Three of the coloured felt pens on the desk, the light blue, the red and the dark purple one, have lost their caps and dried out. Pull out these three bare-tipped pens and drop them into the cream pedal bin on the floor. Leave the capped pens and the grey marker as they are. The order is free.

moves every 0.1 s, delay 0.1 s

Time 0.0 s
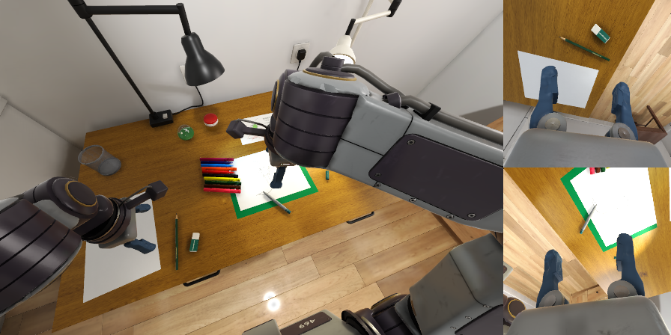C561 R513583295493600503494497600072e560530254 L444597265504600504537503407072e423535207 E482562

hold
E490497
E465489
E432479
E401469
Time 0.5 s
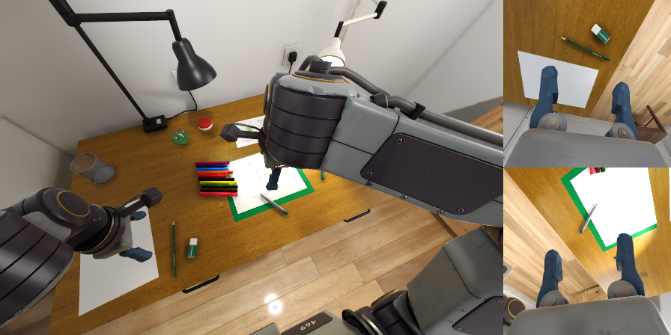C560 R508583295493600502487497599072e558531258 L441597260503600505543503410072e425535201 E478560

E382464
E381463
E398469
E431479
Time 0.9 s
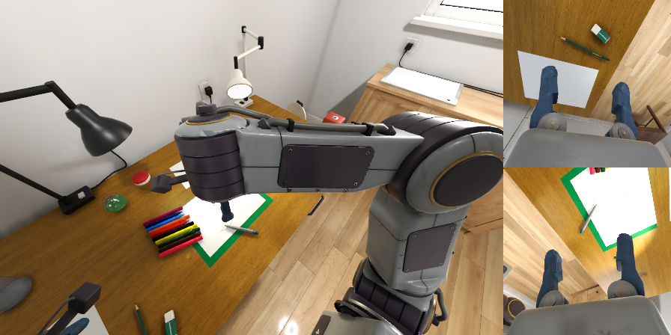C551 R479586289493600499443497582072e541533279 L436600228501600506580503440072e449538168 E450552

hold
hold
hold
hold
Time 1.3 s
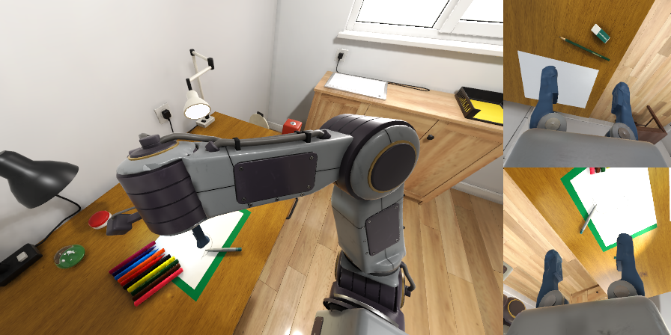C548 R469587284493600498429497570072e531534285 L437601215500600506589503455072e461539159 E440549

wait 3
B499499503
B498496509
B496492518
B494488527
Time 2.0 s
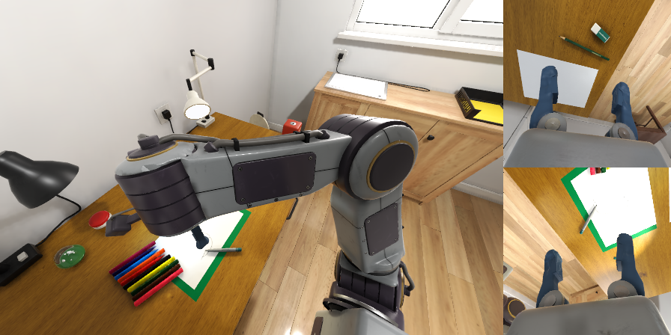C548 R468587284493600498429497570072e531534285 L437601215500600506590503456072e461539159 E440549

B491484536
B490480543
B488477551
B487474558
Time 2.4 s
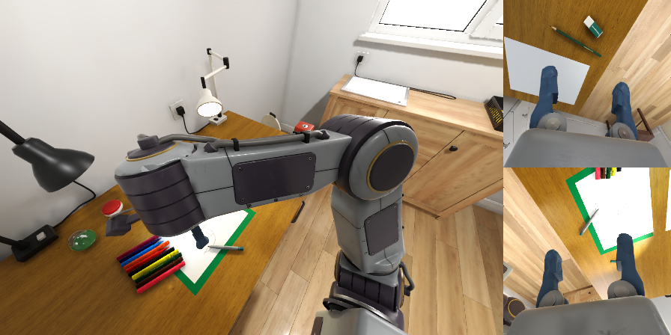C548 R468587284493600498429497570072e531534285 L437601215500600506590503456072e461539159 E440549

B486471564
B485469569
B484467573
B483465577
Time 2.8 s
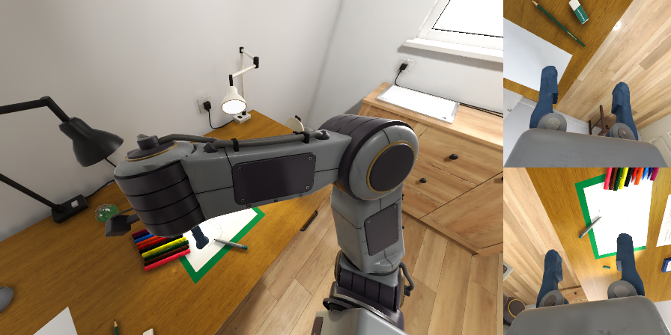C548 R468587284493600498429497570072e531534286 L437601215500600506590503456072e464539158 E440549

B483463581
B482462583
B482461584
B482462584
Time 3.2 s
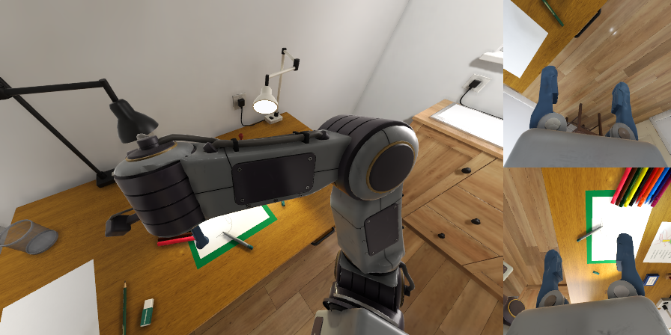C548 R469587284493600498429497570072e531534285 L437601215500600506590503456072e461539159 E440549

B483462583
B483463581
B483464579
B484466575
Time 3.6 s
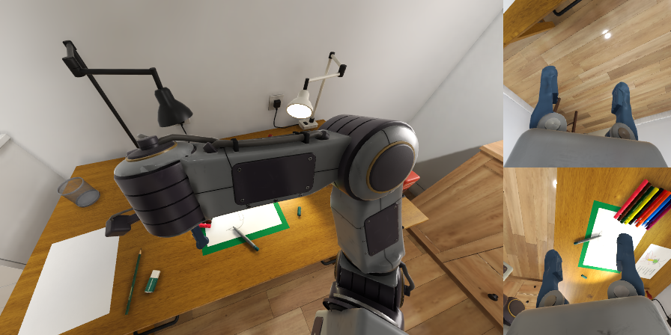C548 R468587284493600498429497570072e531534285 L437601215500600506590503456072e461539159 E440549

B485468571
B485470566
B486473560
B488476553
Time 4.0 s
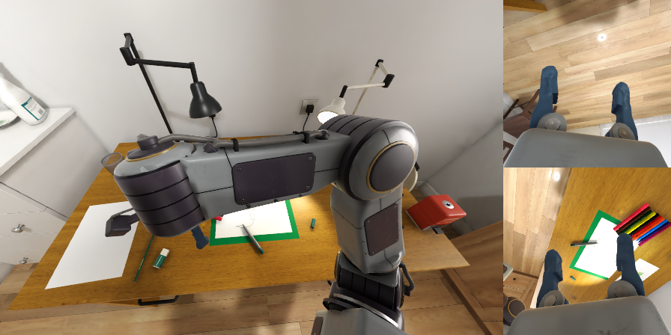C548 R468587284493600498429497570072e531534285 L437601215500600506590503456072e461539159 E440549

B490480546
B491483538
B493487530
B495491521
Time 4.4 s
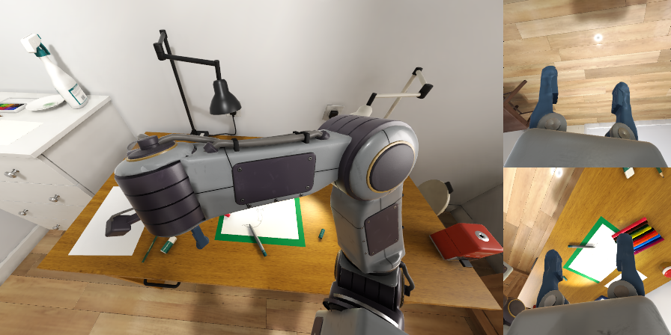C548 R469587284493600498429497570072e531534285 L437601215500600506590503456072e461539159 E440549

B497494512
hold
hold
hold
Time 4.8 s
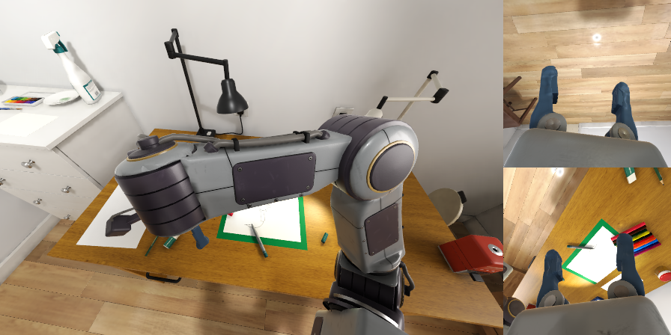C548 R469587284493600498429497570072e531534285 L437601215500600506590503456072e461539159 E440549

hold
hold
R502504506499502501500
R504510512499505502500
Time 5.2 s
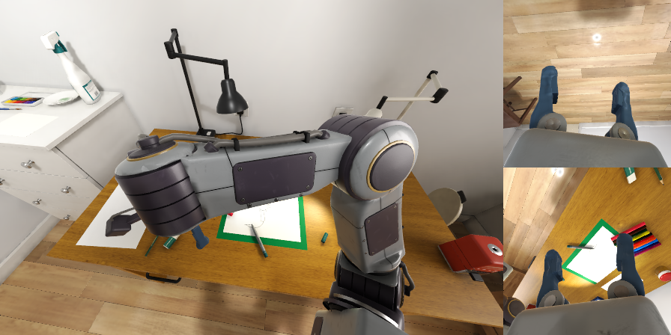C548 R469587284493600498429497570072e531534285 L437601215500600506590503456072e461539159 E440549

R508517522497509503500
R510521529496513504500
R511524533495516506500
R511525535495518507500
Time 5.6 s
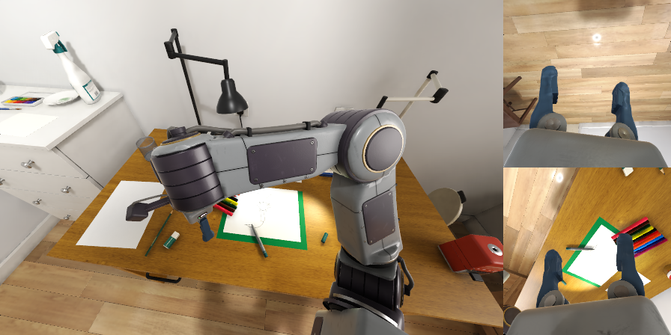C548 R471592290490599496436497577072e535537294 L437601215500600506590503456072e461539159 E440549

R511526534495519507500
R510525533494519507500
R509524531494519507500
R509522530494520507500
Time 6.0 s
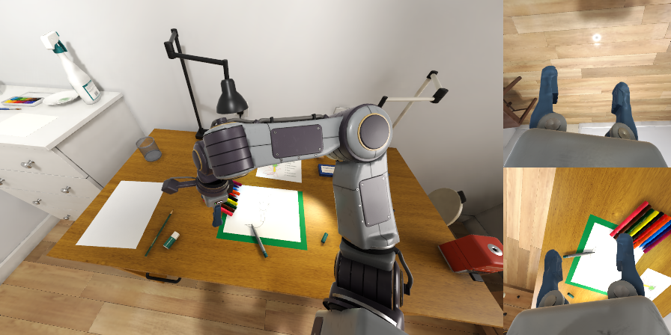C548 R475601303480598492455498589072e544545308 L437601215500600506590503456072e461539159 E440549

R508522529495520507500
R508522528495519508500
R507522528495519508500
R508522528494519507500
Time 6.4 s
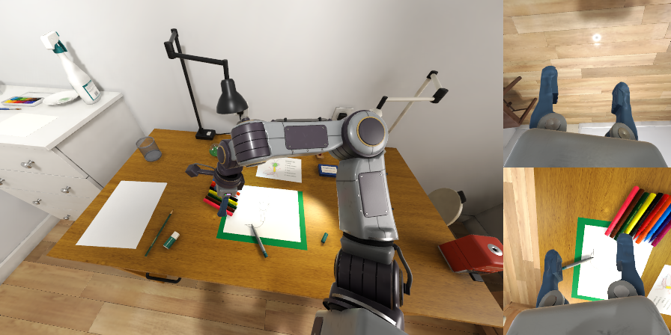C548 R477609313469595492478501598072e552554317 L437601215500600506590503456072e461539159 E440549

R507522527494520507500
R507523527495520507500
R507523526495520508500
R507524526495520507500
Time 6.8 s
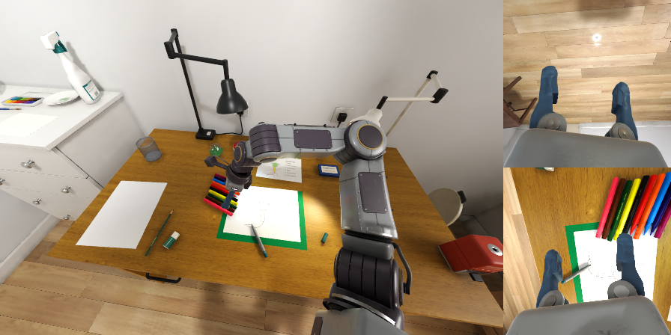C548 R480617323459591494502508600072e560563322 L437601215500600506590503456072e461539159 E440549

R507524526495520507500
R506525526495519507500
R506527526495519508500
R506529526495519507500
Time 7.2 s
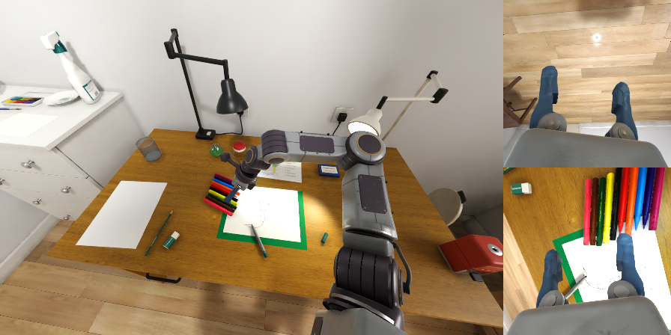C548 R482626332450587499525516595072e567572325 L437601215500600506590503456072e461539159 E440549

R506529523495517507500
R505527520496514505500
R504523515498509504500
R502517511
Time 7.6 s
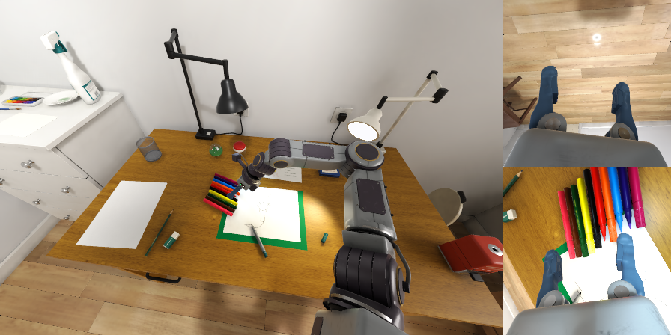C548 R485637341444582504543525587072e571581326 L437601215500600506590503456072e461539159 E440549

R501511506
hold
hold
hold
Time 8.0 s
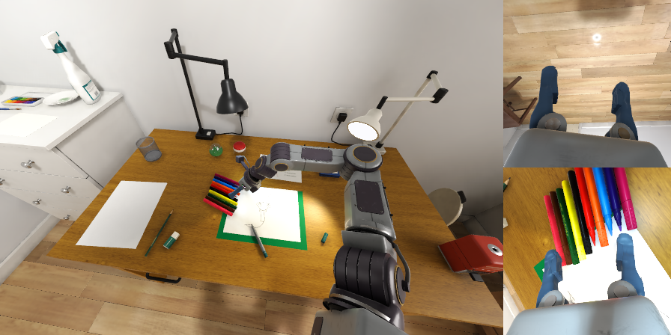C548 R485641344442581506546526585072e572583326 L437601215500600506590503456072e461539159 E440549

hold
R500501499
R499503498500499500500
R499505498
R499505499500499500500
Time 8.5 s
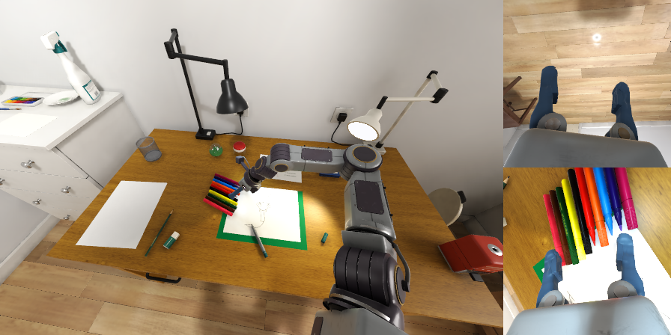C548 R485642343442581506545526585072e572583326 L437601215500600506590503456072e461539159 E440549

R500505500500499500500
R501506500
R501506499
R500506499
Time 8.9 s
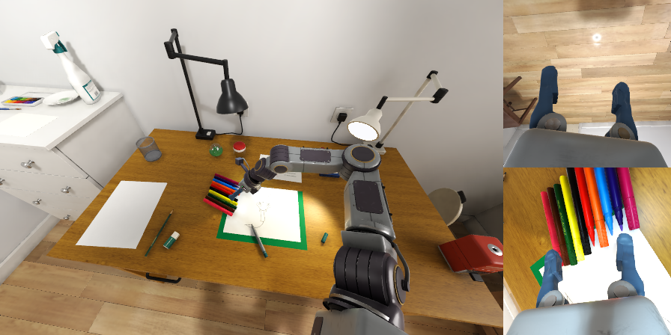C548 R485644343442581505544526586072e572583326 L437601215500600506590503456072e461539159 E440549

R500506500
R500506500
R500506500
R500506500
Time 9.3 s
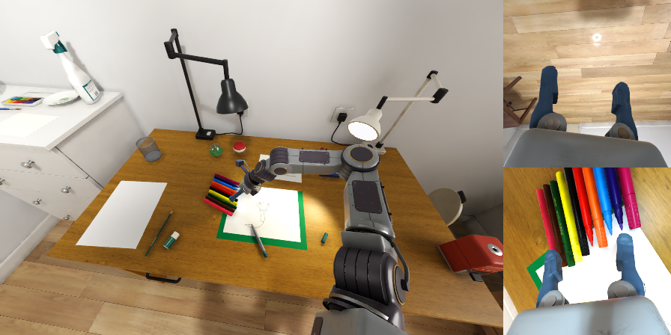C548 R485646343442581505544526586072e571583326 L437601215500600506590503456072e461539159 E440549

R500506500
R500506500
R500506500
R500506500
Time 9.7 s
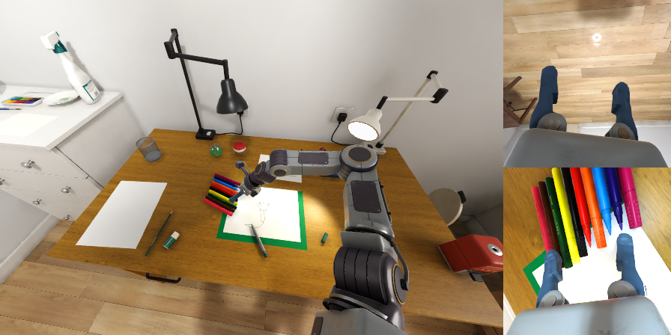C548 R485648343442581505544526586072e571584326 L437601215500600506590503456072e461539159 E440549

R500506500
R500506500
R500506500
R500500500
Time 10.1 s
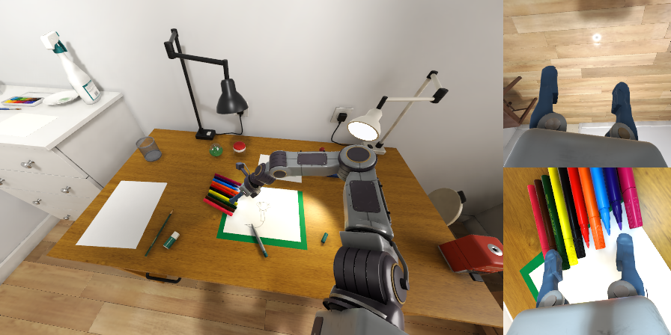C548 R485650343442581506544526586072e571584326 L437601215500600506590503456072e461539159 E440549

hold
hold
hold
hold
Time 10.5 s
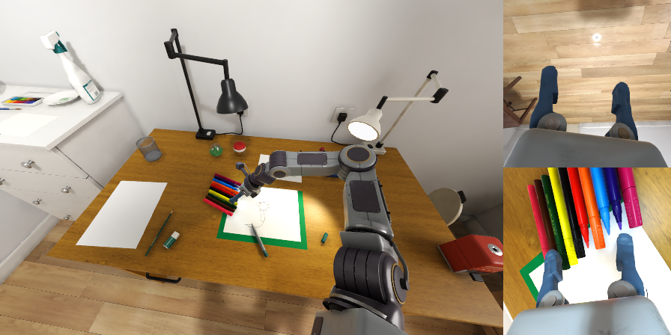C548 R485650343442581506544525586072e571584326 L437601215500600506590503456072e461539159 E440549

hold
R496499502
R492498504
R484498508
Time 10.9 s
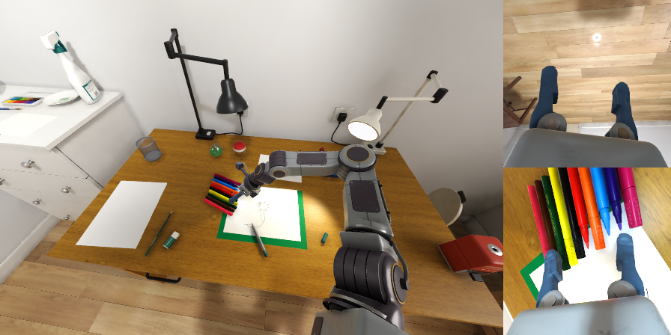C548 R484650343442581505544526586072e570584326 L437601215500600506590503456072e461539159 E440549

R479499511
R473499514
R469499516500500500500
R469499516
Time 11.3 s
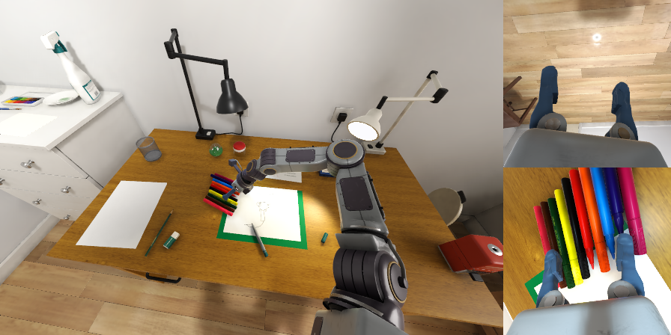C548 R477649347442582505544526586072e562580327 L437601215500600506590503456072e461539159 E440549

R471498514
R480491510
R487484508501500500471
R484484518505500498500
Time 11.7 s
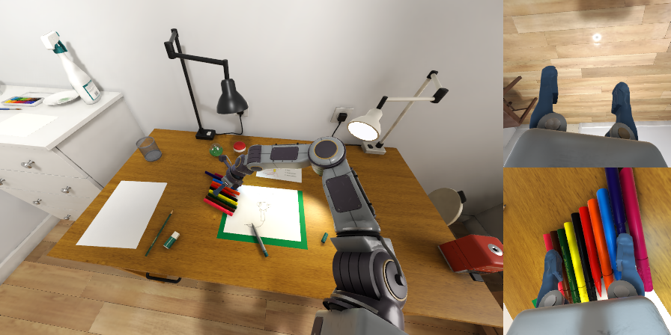C548 R468649352443582505544526586072e550578327 L437601215500600506590503456072e461539159 E440549

R475490531511500495460
R466499543515500492460
R463505546517500492460
R468508539514501494500
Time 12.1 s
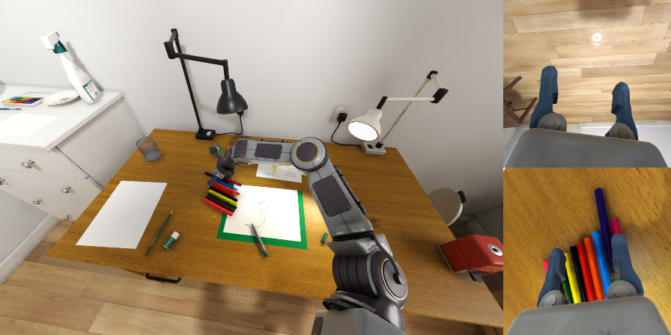C548 R460645361447584513545515588060e538576325 L437601215500600506590503456072e461539159 E440549

R477508528510501496500
R487506516
R494503507503500499500
hold
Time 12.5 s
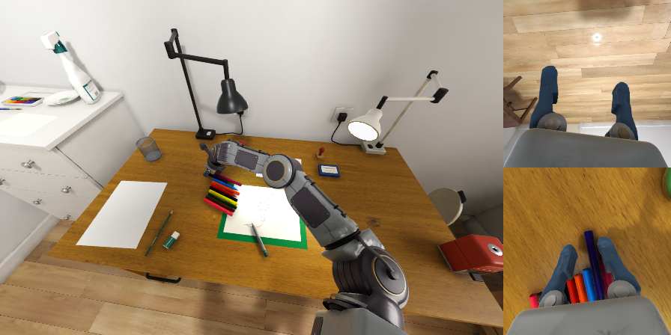C548 R451648373452585524546501589028e521583319 L437601215500600506590503456072e461539159 E440549

hold
hold
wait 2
R502504500500501500500
R502508500
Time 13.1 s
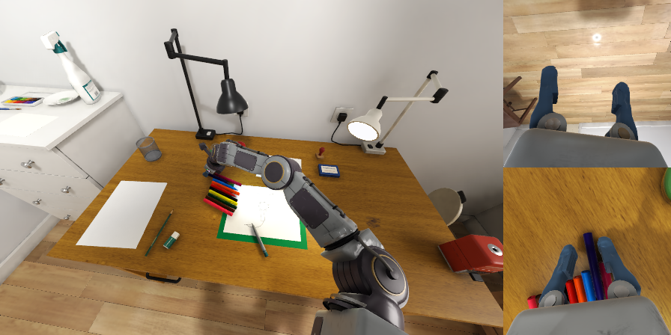C548 R451648373452584525546500589028e520584319 L437601215500600506590503456072e461539159 E440549

R502511500500502500500
R501511500
R501509500
R500507500500500501500
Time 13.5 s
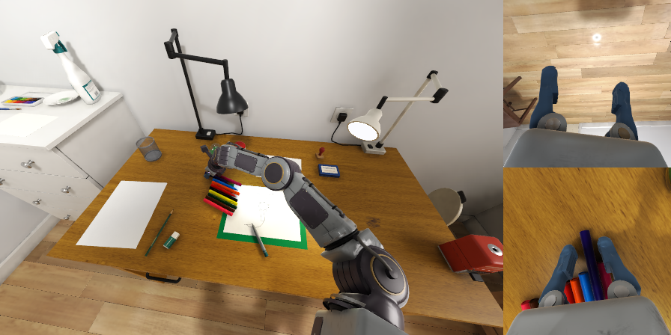C548 R451651373453585525547500588028e520585319 L437601215500600506590503456072e461539159 E440549

hold
hold
hold
R500501500500500500472
hold
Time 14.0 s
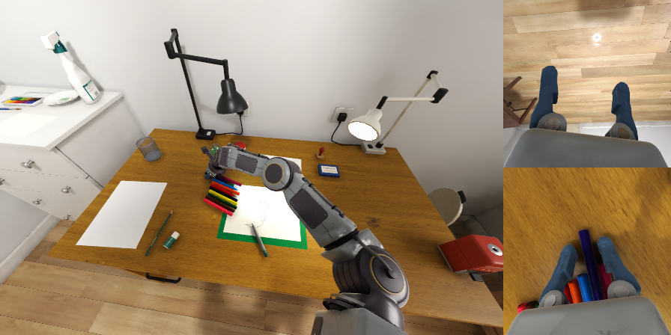C548 R451653373452584525547500588028e520586319 L437601215500600506590503456072e461539159 E440549

hold
hold
hold
R500500500
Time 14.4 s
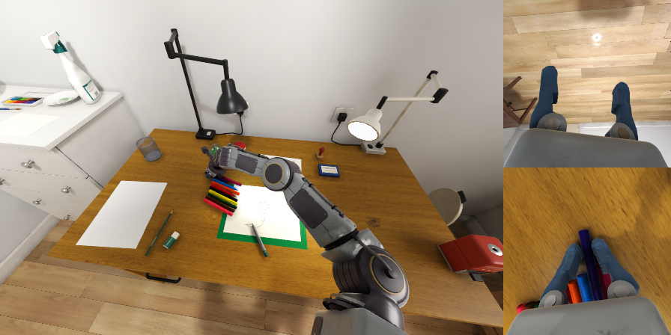C548 R451653373452584526547500588013e520587319 L437601215500600506590503456072e461539159 E440549

hold
hold
R500499500
R501493499
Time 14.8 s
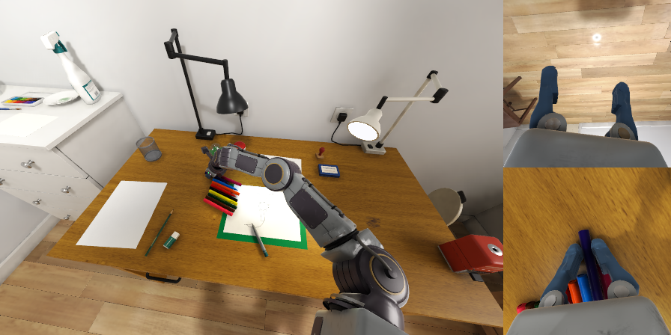C548 R451653373452584525547500588012e520587319 L437601215500600506590503456072e461539159 E440549

R504485498
R511476494
R521471489
R533471482499501499500
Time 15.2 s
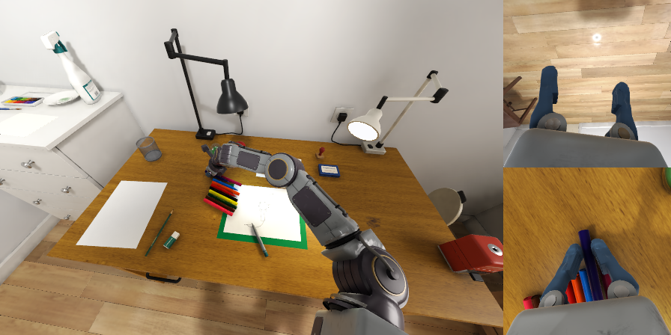C548 R453648372452584526547500588011e523582320 L437601215500600506590503456072e461539159 E440549

R542476476499502498500
R548482471498502498500
R551488469498502498500
R551493469498503498500
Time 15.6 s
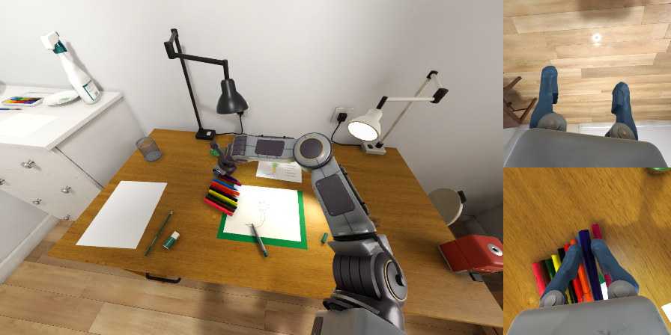C548 R466639365453584527549500587011e541571324 L437601215500600506590503456072e461539159 E440549

R549497470
R543500473499502498500
R537502478
R527502484499501499500
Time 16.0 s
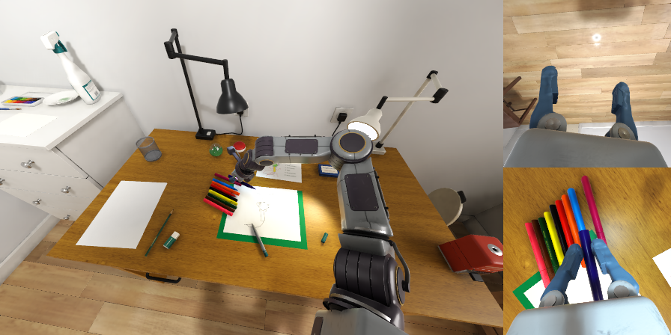C548 R482637355455585527552500586011e562571325 L437601215500600506590503456072e461539159 E440549

R519502489
R510502494
R505501497
hold
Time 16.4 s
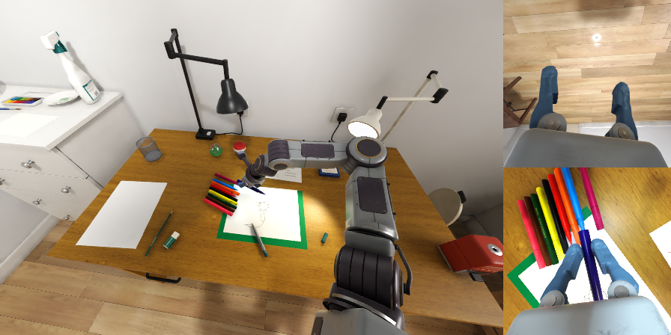C548 R491637349456586527552500585011e570576325 L437601215500600506590503456072e461539159 E440549

R500500500
hold
hold
B498499500
B494497501
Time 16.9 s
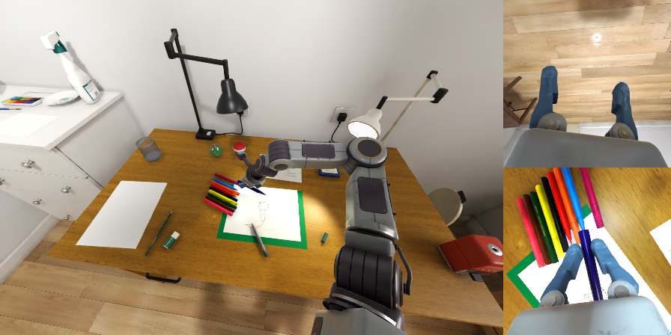C548 R492638349456586527553500585011e571576325 L437601215500600506590503456072e461539159 E440549

B489495502
B485493504
B481490504
B477488505
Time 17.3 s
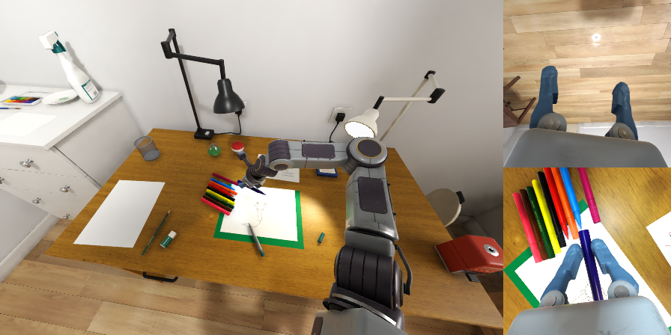C548 R492638349456586527553500585011e571576325 L437601215500600506590503456072e461539159 E440549

B472486506
B468485507
B465483507
B462480508
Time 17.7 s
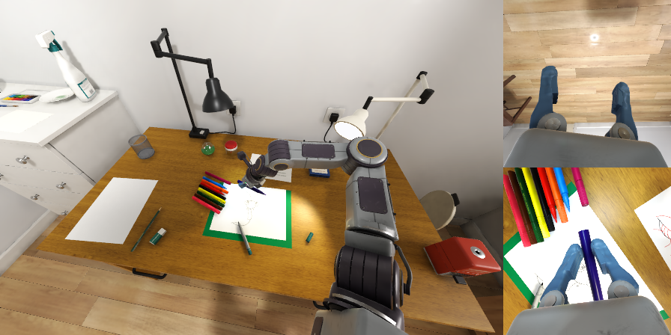C548 R492638349456586527553500585011e571576325 L437601215500600506590503456072e461539159 E440549

B458478509
B454477510
B451476511
B448474511
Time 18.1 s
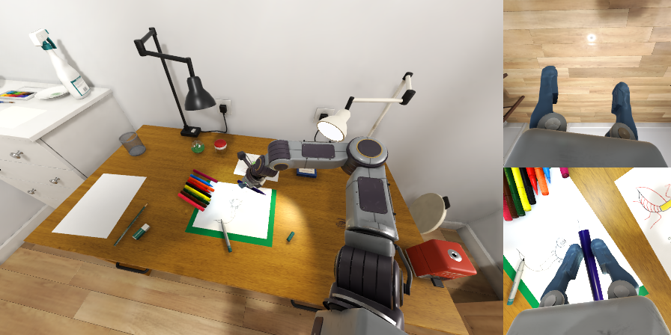C548 R492638349456586527553500585011e571576325 L437601215500600506590503456072e461539159 E440549

B445472512
B443471512
B441470513
B439469513
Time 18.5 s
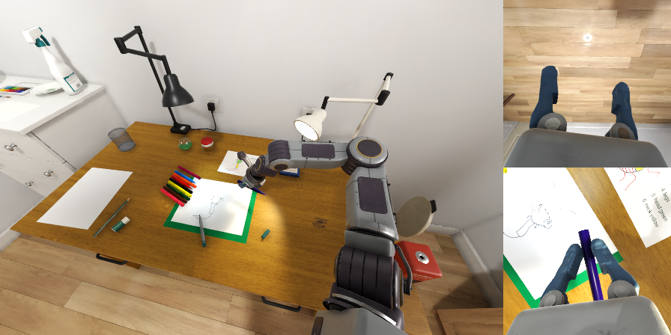C548 R492638349456586527553500585011e570576325 L437601215500600506590503456072e461539159 E440549

B437468514
B435467514
B434467514
B433466514
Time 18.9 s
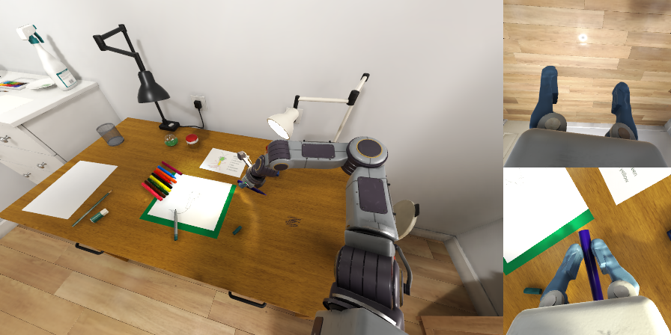C548 R492638349456586527553500585011e571576325 L437601215500600506590503456072e461539159 E440549

B432466515
B432465515
B432465515
B432465514
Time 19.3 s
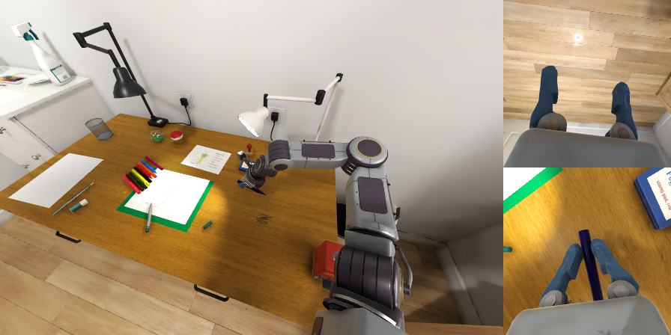C548 R492638349456586527553500585011e570576325 L437601215500600506590503456072e461539159 E440549

B432466514
B433466514
B434466515
B435467514
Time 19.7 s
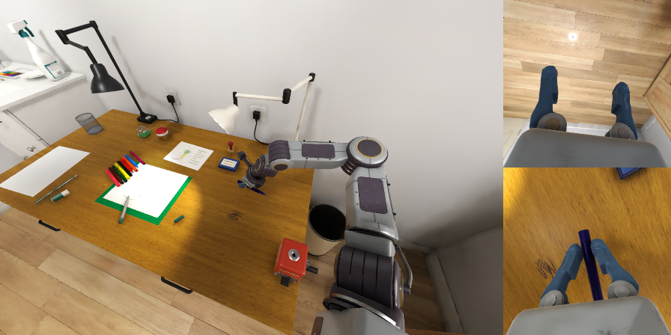C548 R492638349456586527553500585011e570576325 L437601215500600506590503456072e461539159 E440549

B437468514
B438469513
B440470513
B443471512
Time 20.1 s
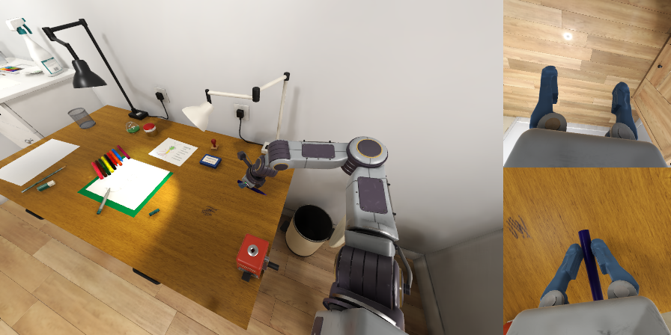C548 R492638349456586527553500585011e574576325 L437601215500600506590503456072e465539158 E440549

R500500500 B445472512
B448474511
B451475511
B454477510
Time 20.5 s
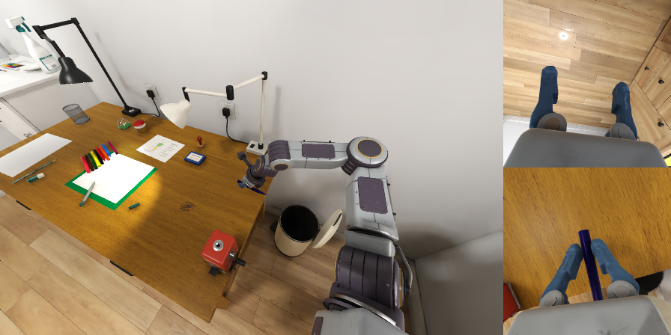C548 R492638349456586527553500585011e570576325 L437601215500600506590503456072e461539159 E440549

B457478509
B461480508
B464482508
B468485507
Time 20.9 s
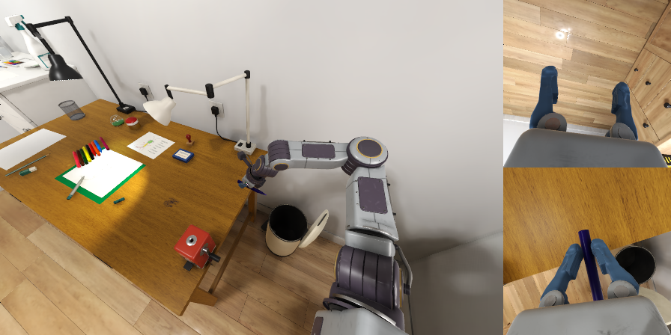C548 R492638349456586527553500585011e570576325 L437601215500600506590503456072e461539159 E440549

B472486506
B476488505
B480490504
B485493503
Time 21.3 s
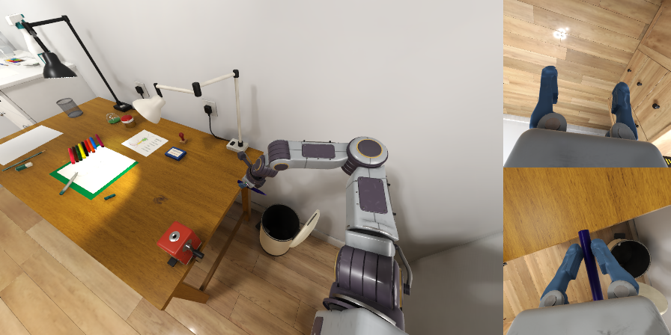C548 R492638349456586527553500585011e572576325 L437601215500600506590503456072e462539159 E440549

B489495503
B493497502
hold
hold
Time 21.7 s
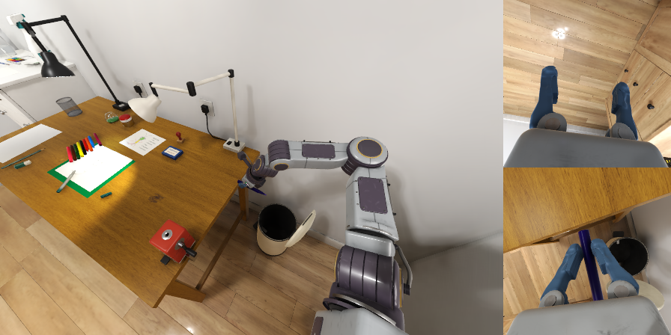C548 R492638349456586527553500585011e571576325 L437601215500600506590503456072e461539159 E440549

hold
hold
hold
R506506499500501500500
